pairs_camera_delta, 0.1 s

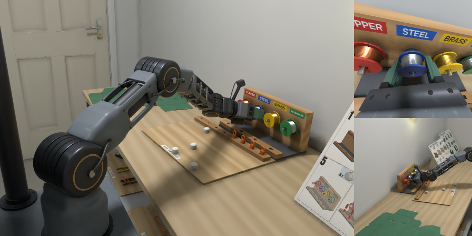R 290 -11 1219, 89 18 42, 43 -4 -90, 53. Base. Camera 1314, 2 -93 -37

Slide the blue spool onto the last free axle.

position x=+6 y=-2 z=+3 rotation rx=+0.1 ry=-0.1 rz=-0.1 grip=-10 | base forward=+0 left=+0 turn_left=+0.0
